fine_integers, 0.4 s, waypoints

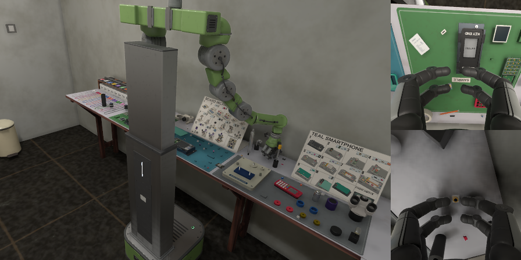R 506 -415 0, -1 0 -100, 91 -42 -1, 16, tips 18 -16 130, 18 16 130, -18 16 131, -18 -16 131. L 247 524 102, 0 0 -100, -1 100 0, 18, tips 19 17 131, 18 -17 131, -18 -17 131, -18 17 131. Base. Camera -828 -832 807, 71 55 -45, 64 -77 7
50622,-41501,38,-26417,-16905,63,1624,1838,-1601,13034,1842,1624,13031,-1843,1575,13065,-1842,-1574,13065,24720,52450,10151,186,-31413,9,1786,1851,1686,13085,1842,-1700,13063,-1842,-1736,13059,-1842,1713,13052,0,0,0

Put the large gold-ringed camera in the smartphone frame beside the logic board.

50600,-41513,-208,-26439,-16904,52,1019,1838,-1001,13034,1842,1124,13031,-1842,1075,13065,-1842,-1074,13065,24679,52469,10147,187,-31412,-3,1792,1852,1774,13129,1842,-1711,13019,-1842,-1713,13046,-1842,1687,13038,2,-4,0
